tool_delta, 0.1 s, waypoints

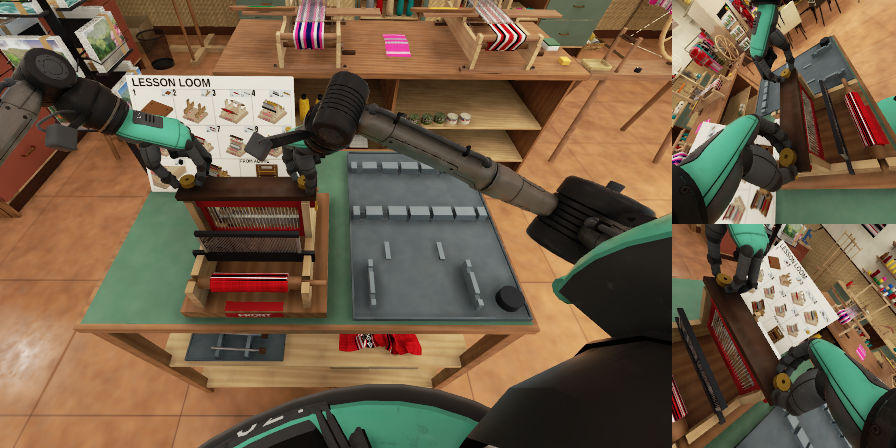R -57 386 404, 1 100 1, -51 -1 86, 25, tips 14 26 124, 24 66 125, 6 67 125, -9 39 60, -21 40 53. L -273 386 407, -1 100 0, -94 -1 -35, 25, tips 16 -26 124, 24 -65 125, 7 -67 125, -9 -40 60, -21 -39 53. Base. Head -20 51. Camera 1428, 1 79 62, 100 -1 0

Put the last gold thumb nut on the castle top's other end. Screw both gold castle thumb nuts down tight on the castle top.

R498500500500500393505t500499500i500503500m500501500r500500502l500500502 L501500499500501393505t500502500i500496500m500498500r500500503l500500503 E504498
